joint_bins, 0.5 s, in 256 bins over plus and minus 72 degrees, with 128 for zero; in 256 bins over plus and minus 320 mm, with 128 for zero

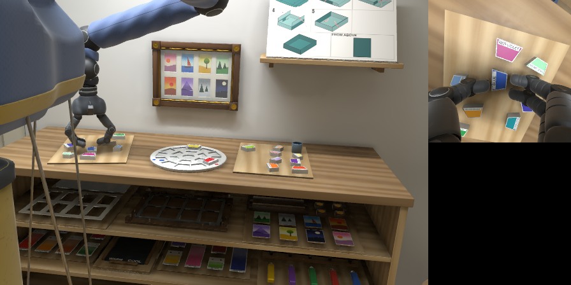R joints 81 19 -110 107 -71 -15 63, 611 19 834, 1 0 -100, -41 91 0, 35, tips 0 -29 159, 15 28 160, -15 28 160. Torso joints 826. Base. Camera -689 -570 1263, 95 12 -29, 13 -99 3

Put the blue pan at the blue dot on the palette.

126 128 127 126 129 127 127 38 128 130 128 128 125 128 128 125 128 128 128 128 128
